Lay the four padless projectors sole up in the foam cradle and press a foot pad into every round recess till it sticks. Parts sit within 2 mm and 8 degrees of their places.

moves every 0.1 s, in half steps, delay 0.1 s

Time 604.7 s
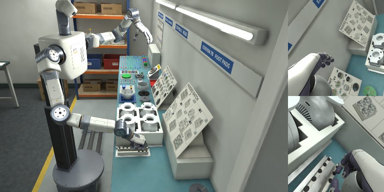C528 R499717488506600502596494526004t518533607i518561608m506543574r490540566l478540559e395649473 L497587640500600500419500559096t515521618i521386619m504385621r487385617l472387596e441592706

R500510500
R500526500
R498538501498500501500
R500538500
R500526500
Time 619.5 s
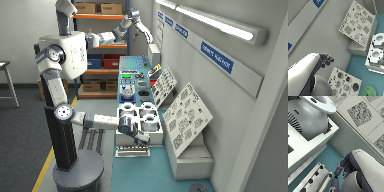C528 R505710489507600501596493526000t518534606i519556608m506543571r490541563l479540557e400648475 L497587640500600500419500559096t515521618i521386619m504385621r487385617l472387596e441591706

R501390507
R501394520
R503410544
R504436574
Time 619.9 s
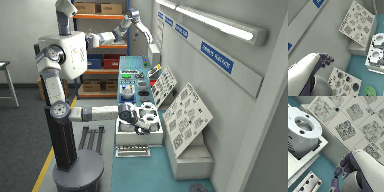C528 R505689491507600501596493526000t518534606i519556608m506543571r490541563l479540557e399642468 L497587640500600500419500559096t515521618i521386619m504385621r487385617l472387596e441591706

R506462599500500503500
R508484610
R509494612
R507500613501498502500
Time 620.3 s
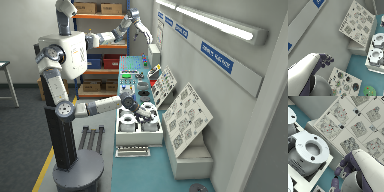C528 R506682509506600501596494526000t518534606i519556608m506543571r490541563l479540557e403643472 L497587640500600500419500559096t515521618i521386619m504385621r487385617l472387596e441591706

R506500609
R507498606
R505500591498500501500t500502499i500499500m500500499l500500499
R505504569
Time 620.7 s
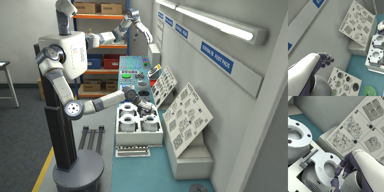C528 R508682530505600502596495527000t518534606i519556608m506543571r490541563l479540557e410647481 L497587640500600500419500559096t515521618i521386619m504385621r487385617l472387596e441591706

R503508542
R500506518
hold
hold
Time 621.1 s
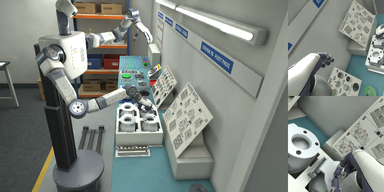C528 R508683538504600501596495526000t517535606i518556609m506543570r490540563l479540556e413648487 L497587640500600500419500559096t515521618i521386619m504385621r487385617l472387596e441591706

hold
R502518499
R502536499
R500540500
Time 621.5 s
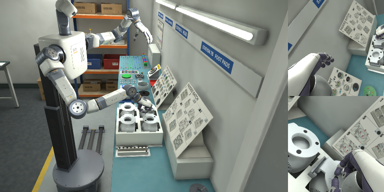C528 R508685537504600501596495526000t517535606i518556609m506543570r490540563l479540556e413649487 L497587640500600500419500559096t515521618i521386619m504385621r487385617l472387596e441591706

R500528500500502500500
R500514500
hold
hold
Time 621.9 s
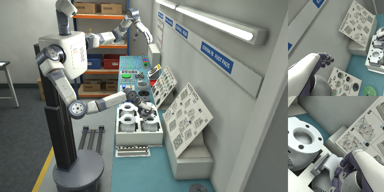C528 R508690537504600501597495526000t517535606i518556609m506543570r490540563l479540556e412650488 L497587640500600500419500559096t515521618i521386619m504385621r487385617l472387596e441591706

hold
Rt500501500
Rt500501500i500499500
Rt500498500i500502500
Rt500496500i500504500
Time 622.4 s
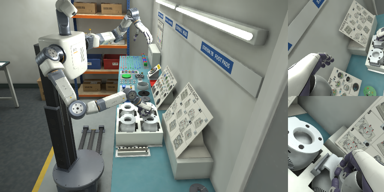C528 R508690537504600501597495526000t517534606i518556609m506543570r490540563l479540556e412650489 L497587640500600500419500559096t515521618i521386619m504385621r487385617l472387596e441591706

Rt500497500i499505500
Rt500500501m500500502r500500502l500500502
Rt500501500i500502499
Ri500500499m500500502r500500502
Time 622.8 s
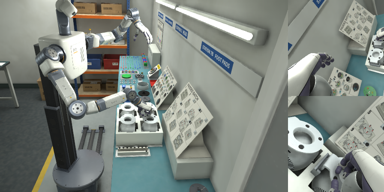C528 R508690537504600501597495526005t517532607i518561609m506543571r490540564l479540557e412650488 L497587640500600500419500559096t515521618i521386619m504385621r487385617l472387596e441591706

R500498500m500500502r500500502l500500501
R500494500m500500502
R496488498500500503500l501500501
R489484496498498510500e511484488
R485482494497498515500
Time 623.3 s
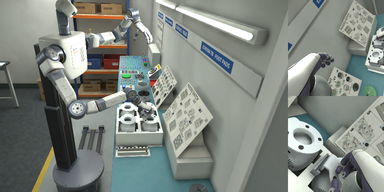C528 R508689537504600501597496526004t517533606i518561608m507543573r490540566l478539559e412650488 L497587640500600500419500559096t515521618i521386619m504385621r487385617l472387596e441591706

R484486493496498514500
R486492496498500510500
R493496498
R498498501500500503500
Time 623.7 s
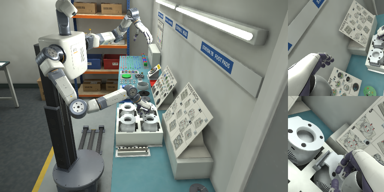C528 R505686536496600499596504527004t517533606i518561608m507543574r490540566l479540559e414647486 L497587640500600500419500559096t515521618i521386619m504385621r487385617l472387596e441592706

R500498500
hold
R502502499
R502514499
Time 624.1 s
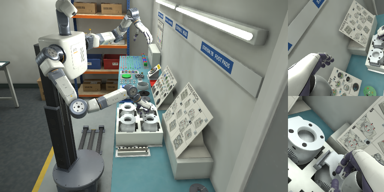C528 R504686536494600499596506527004t517533606i518561608m507543574r490540566l479540559e414647486 L497587640500600500419500559096t515521618i521386619m504385621r487385617l472387596e441592706

R502526499499502498500
R500528500
R500520500
hold
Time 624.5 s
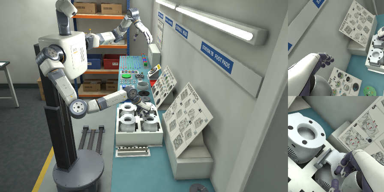C528 R504689536495600498596505526004t517533606i518561608m507543574r490540566l479540559e413648487 L497587640500600500419500559096t515521618i521386619m504385621r487385617l472387596e441592706

hold
R499506498
Ri500501501
hold
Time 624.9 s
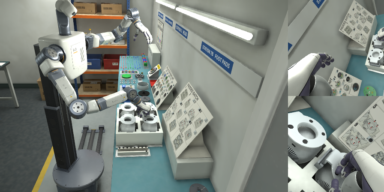C528 R505690536496600498597505526004t517533606i518560607m507543574r490540566l479540559e413649487 L497587640500600500419500559096t515521618i521386619m504385621r487385617l472387596e441592706

hold
R500480497i499502502
R501458489
R506456454500500497500
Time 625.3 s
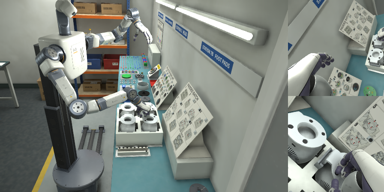C528 R504690536495600498596505526004t517533606i518561608m507543574r490540566l479540559e413648487 L497587640500600500419500559096t515521618i521386619m504385621r487385617l472387596e441592706

R511472416503500495500i500500499
R513488386502500493500i500499499
R516494378504500492500
R516498378504500492500
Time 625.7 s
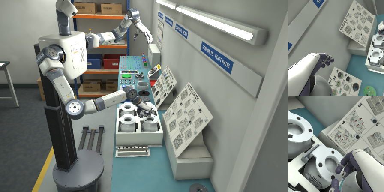C528 R506683523498600499597502526004t517533606i518561608m507543574r490540566l479540559e411645480 L497587640500600499419500559096t515521618i521386619m504385621r487385617l472387596e441592706

R516502381504500492500
R514516388501500492500
R511538397502500493500
R509572426501500494500
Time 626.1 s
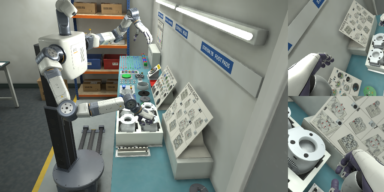C528 R510684500503600501597496526004t517533606i518561608m507543574r490540566l479540559e405642472 L497587640500600500419500559096t515521618i521386619m504385621r487385617l472387596e441592706

R506600454
R503618485
R500620497
R500604503
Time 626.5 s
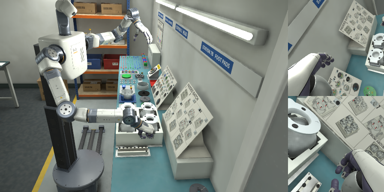C528 R511701489506600502596494526004t517533606i518561608m507543574r490540566l479540559e404645474 L497587640500600500419500559096t515521618i521386619m504385621r487385617l472387596e441592706

R498582501
R500546500
hold
R500502500
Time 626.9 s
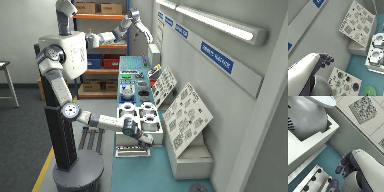C528 R511716489506600502596494526004t517533606i518561608m507543574r490540566l479540559e407649481 L497587640500600500419500559096t515521618i521386619m504385621r487385617l472387596e441592706

hold
hold
R500518500
R498534501
R498540501
